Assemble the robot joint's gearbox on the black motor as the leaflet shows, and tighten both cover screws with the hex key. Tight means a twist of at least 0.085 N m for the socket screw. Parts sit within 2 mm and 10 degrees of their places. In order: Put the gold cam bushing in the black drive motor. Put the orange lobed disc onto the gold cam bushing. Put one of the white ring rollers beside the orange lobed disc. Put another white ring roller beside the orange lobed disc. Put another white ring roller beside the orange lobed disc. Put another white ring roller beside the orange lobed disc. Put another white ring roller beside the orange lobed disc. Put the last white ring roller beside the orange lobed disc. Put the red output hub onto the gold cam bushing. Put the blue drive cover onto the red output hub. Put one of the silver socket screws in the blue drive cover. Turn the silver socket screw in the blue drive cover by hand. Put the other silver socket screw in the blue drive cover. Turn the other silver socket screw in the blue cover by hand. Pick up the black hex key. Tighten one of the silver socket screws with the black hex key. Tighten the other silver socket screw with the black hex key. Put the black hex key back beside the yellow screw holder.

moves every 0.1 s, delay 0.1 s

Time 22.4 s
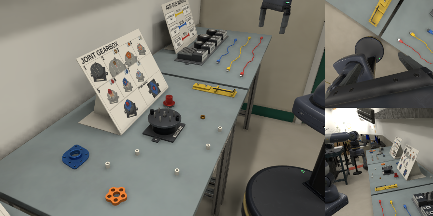C531 R618576539500600500460500591110e685505489

hold
B501502498
B505506493
B510512487
B515518480
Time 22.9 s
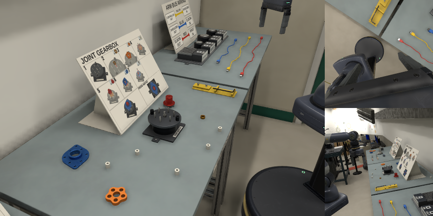C531 R618576538500600499461501592110e684505487

B520524473
B524528467
B529533462
B533537457
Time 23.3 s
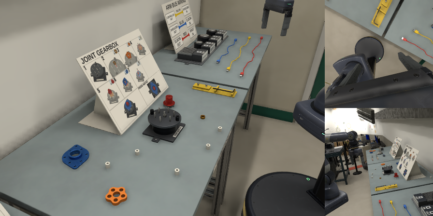C531 R617576529500600499471501596110e677505471

B536541452
B540545447
B542548444
B544550442
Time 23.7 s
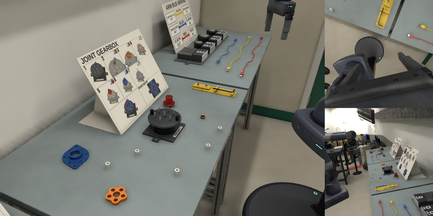C531 R614576516500600499486501599110e664505450

B547551439
B548552438
B548553438
B547553438
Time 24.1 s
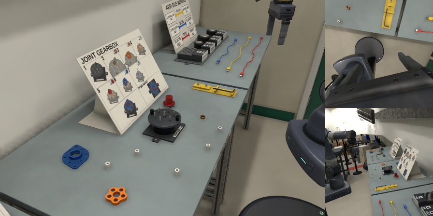C531 R607576501500600500505500600110e644505427

B547552438
B545550441
B543548444
B541546446
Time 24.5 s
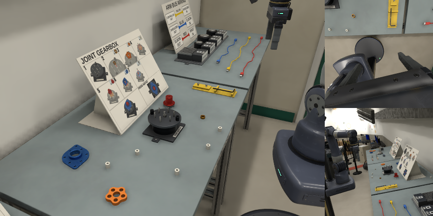C531 R598576489500600500523500597110e621505409

B537541451
B534539455
B529534460
B525530465
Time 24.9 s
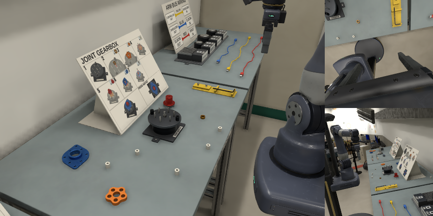C531 R591576481500600500534500594110e606505400

B521524472
B516519479
B511513485
B506507492
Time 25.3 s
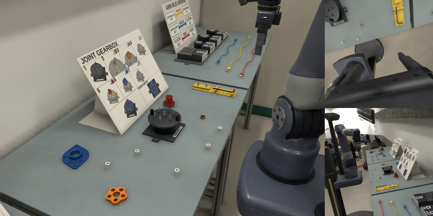C531 R585576476500600500542500591110e592505393

hold
hold
hold
hold
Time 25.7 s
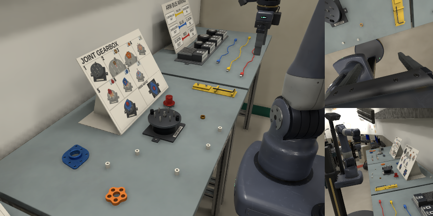C531 R585576477500600500543500590110e591505393

R495505500500501500460
R488512500500501500460
R481520500501502500460
R474526501501504500460
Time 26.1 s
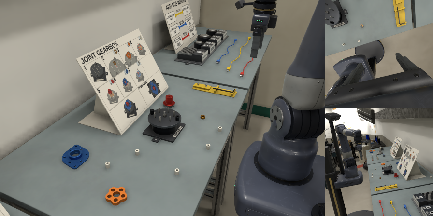C531 R582580477500600500544500590092e591505394

R469532501500506500460
R467536500500507500460
R467537500500508501463
R467538500500508501500
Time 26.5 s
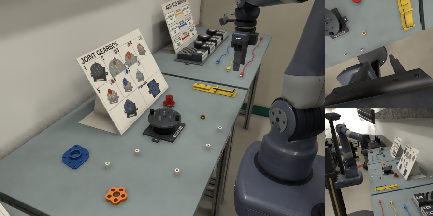C531 R567596477500600500553500585052e590505403

R468539500500508501500
R469540500500509501500
R470540501500509501500
R471541501500508500500
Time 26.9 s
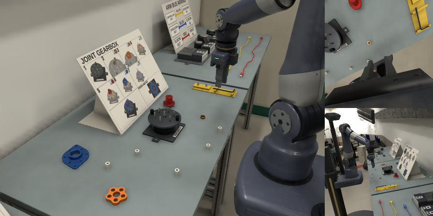C531 R555611477500600500563500578033e586505412

R474542500500508500500
R477542500500507501500
R483537500501505501500
R488531500501504501500
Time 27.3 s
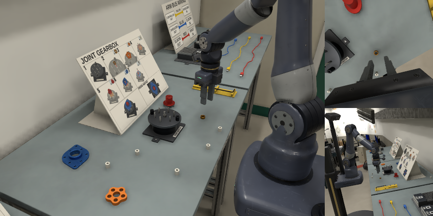C531 R544630477501600499571500571033e576509426

R494521500
R498514500
R500507500
R500502500500501500500
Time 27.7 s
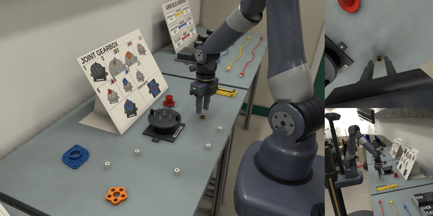C531 R542638477500600500573500569033e570513433

hold
hold
R502503499
R503507497500499501500
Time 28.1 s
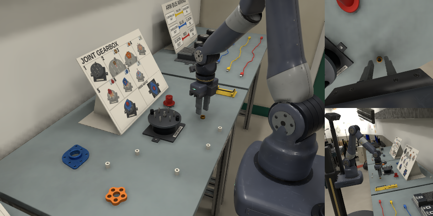C531 R541639477500600500573500568033e570513434

R503511497
R502511499
R501509500
R500507500
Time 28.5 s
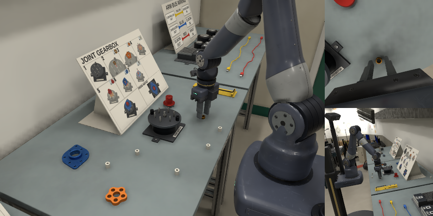C531 R542643476500600500573500569033e569514436

R500504500
hold
hold
R501500500500500500478
hold
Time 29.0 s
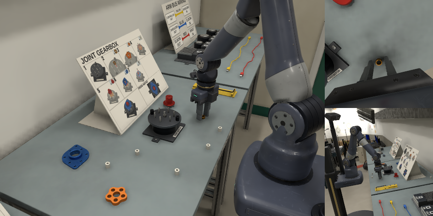C531 R542645476500600500573500569033e568515438

hold
hold
R500498499
R500492499
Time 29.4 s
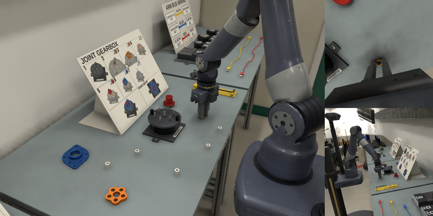C531 R543645476500600500573500569018e568515438

R499484499
R494473497
R487465493
R477465487
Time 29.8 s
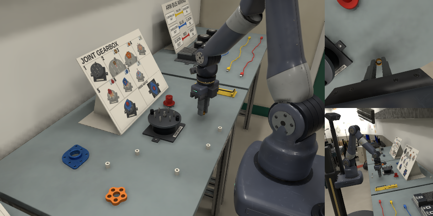C531 R541638476499600500573500569018e571512432

R469468483
R462474481
R459480479
R458487478
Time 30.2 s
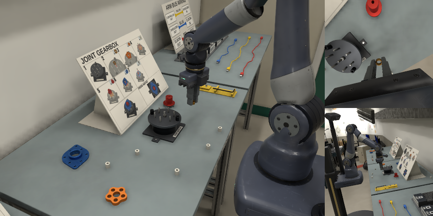C531 R528624469500600501573500569018e572509423

R458492478
R463498481
R471502484
R481506490
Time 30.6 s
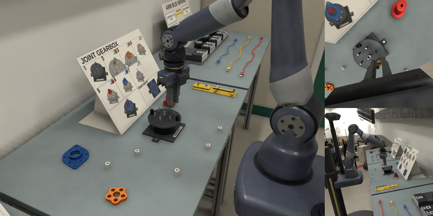C531 R510620460500600500573499569018e565510421

R490507495
R496505498
hold
hold
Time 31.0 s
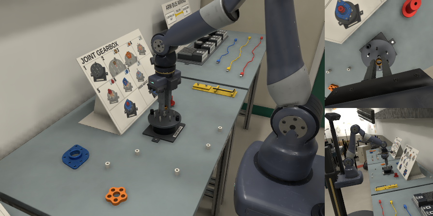C531 R505623457500600500573500569018e561512421

R501499500
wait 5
R501499501
hold
hold
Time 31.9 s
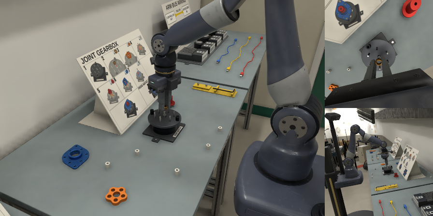C531 R505622458500600500573500569018e561512421

hold
R501501499
R502502499
R502504500
R501505500
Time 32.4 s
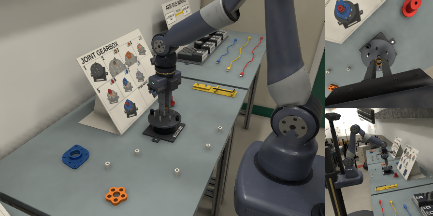C531 R505623457500600500573500569018e561512421

R501505500
R501504500
R501504500
R501504500
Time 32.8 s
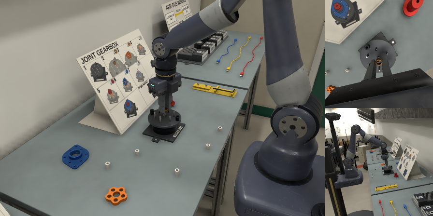C531 R505625457500600500573500569018e560512422

R500504500
R500504500
R500505500
R501505500
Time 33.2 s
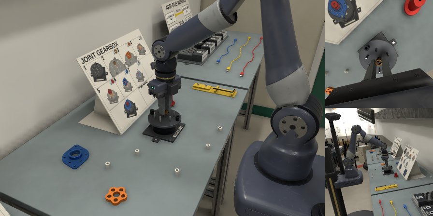C531 R505627457500600500573500569018e559513423

R501504500
R501504500
R501505500
R501505500
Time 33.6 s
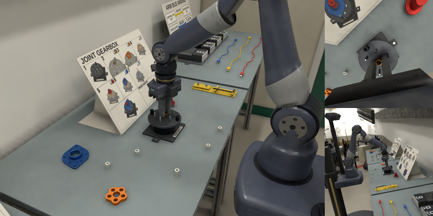C531 R505629458500600500573500569018e558513423

R501503500
hold
hold
hold
R501500500500500500515
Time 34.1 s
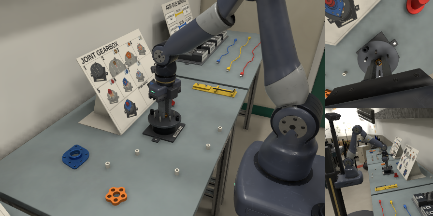C531 R505631458500600500573500569018e557514424

hold
hold
hold
R501495500
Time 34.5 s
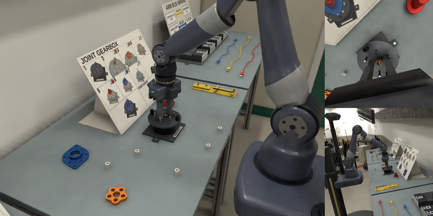C531 R505631457500600500573500569033e557514424

R501487500
R500481499
R499480497
R496482489500498500500
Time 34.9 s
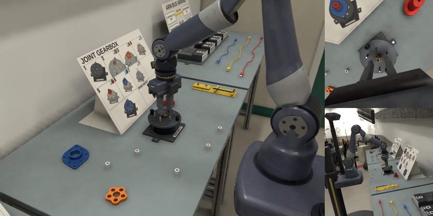C531 R505624457500600500573500569033e561512421

R492487477500497500500
R487492465500495500500
R483497456499493500500
R481501453499492500500
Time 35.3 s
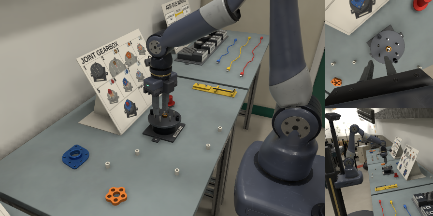C531 R500620445500600500568500573033e562511417

R480504452500491500500
R480506452500490500500
R481508452499490500500
R481509452499490500500
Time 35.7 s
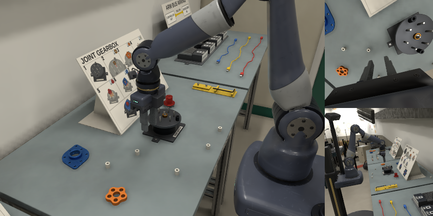C531 R491622424500600501557499582033e557511411

R481510452499490501500
R481511453499490501500
R481512453499490500500
R481513453500490500500
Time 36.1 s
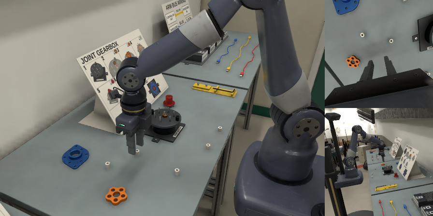C531 R481628401500600500543500590033e547516402

R481514453500491500500
R484514459499493501500
R487515466499495501500
R491513476499496500500
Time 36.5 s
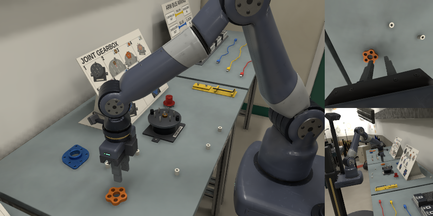C531 R473634383500600500532500595033e538522394

R494511485
R497507493
hold
hold
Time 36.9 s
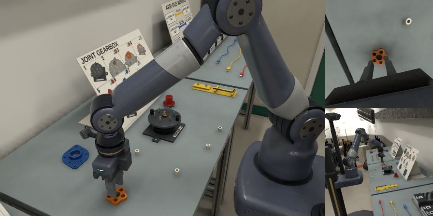C531 R471638379501600500530500595033e535525392

hold
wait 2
R502499502
hold
R501499501
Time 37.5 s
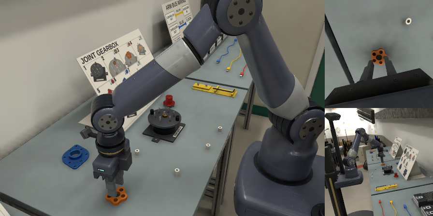C531 R471638379501600500530500595033e535524392

hold
hold
R502504500500499501538
R503509501
R502511501500499500500
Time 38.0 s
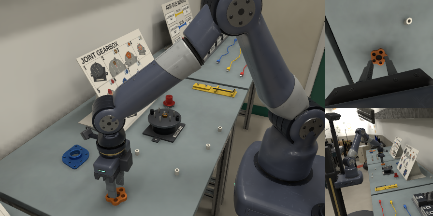C531 R472640379500600500530500596044e534525392

R501511501
R501510500
R501507500
R501503501
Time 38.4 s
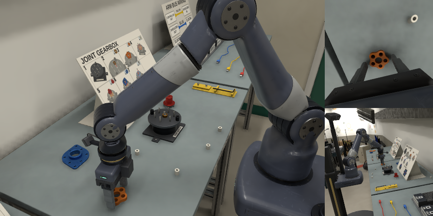C531 R472644379500600500529500596071e532527391

hold
hold
hold
R501499500500500501475
hold
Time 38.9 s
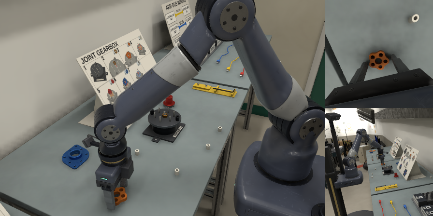C531 R472644379500600500529500596071e532527391

R501499501500500500500
hold
hold
hold
R501495501500501500500
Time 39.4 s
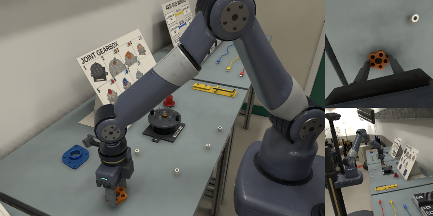C531 R472644379500600500529500596056e532527391

R502488503500502500500
R505481511500506500500
R510476522500512500500
R514475533500518500500
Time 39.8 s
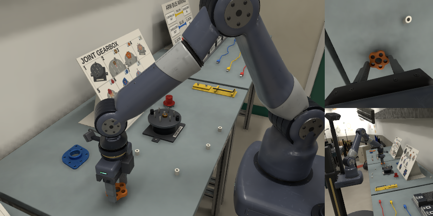C531 R473640381500600500533500594056e535524393

R517476541500523500500
R519479545500527500500
R519481546500531500500
R520482548500534500500
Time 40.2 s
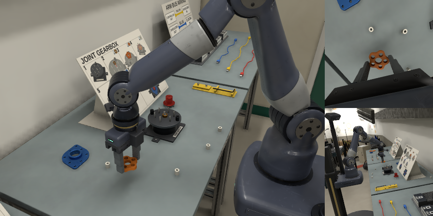C531 R480630397500600500563501578056e545517401

R520484548501534499500
R520486548501534499500
R520487548500535500500
R520489549500534500500
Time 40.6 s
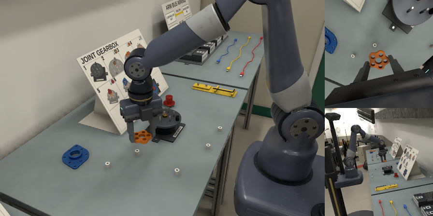C531 R489622420500600500595500530056e557512410

R520490550501533500500
R520492550501531500500
R520495549500529500500
R518500545500524500500
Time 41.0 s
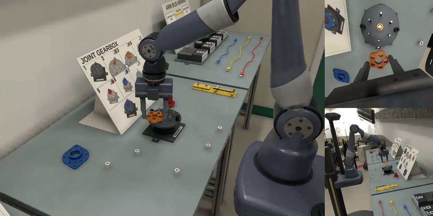C531 R498618442500600500598500482056e562510416

R515505538501518500500
R511508527501511500500
R506510515501506500500
R503508506500504500500
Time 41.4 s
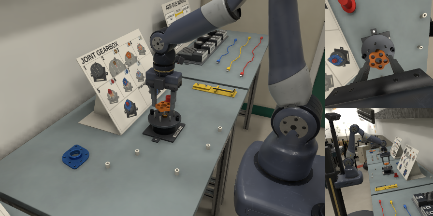C531 R504620455500600500591500460056e562511420

hold
R501500500500500500500
hold
hold
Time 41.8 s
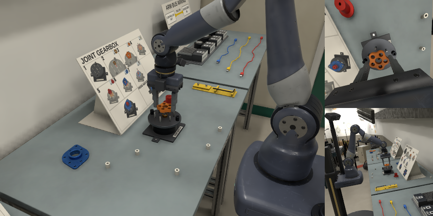C531 R505622457500600500590500457056e561512421

hold
hold
R500500500
hold
R500500499
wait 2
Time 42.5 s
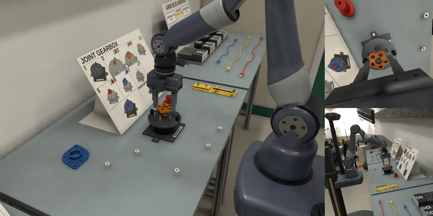C531 R504623456500600500590500457056e561512421

hold
R501501501
R501502501
R501504501
R501505500
R501505500
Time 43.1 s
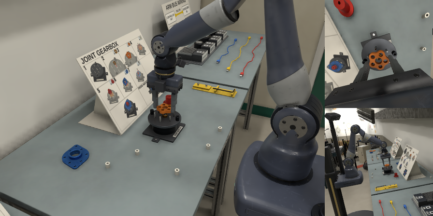C531 R505624457500600500590500457056e560512422

R501505500
R501505500
R500505500
R500505500
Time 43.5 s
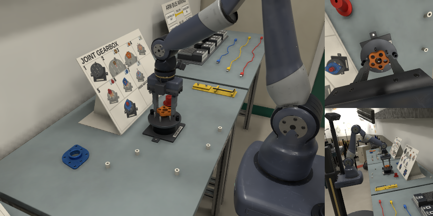C531 R505626457500600500590500457056e559513422

R500505500
R501504500
R501504500
R501500500
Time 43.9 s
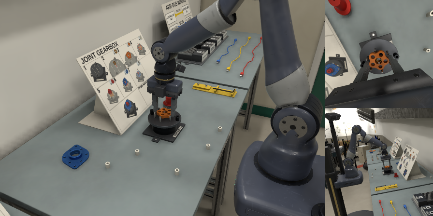C531 R504628457500600500590500457056e558513423

hold
hold
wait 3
R501500500500499500500
hold
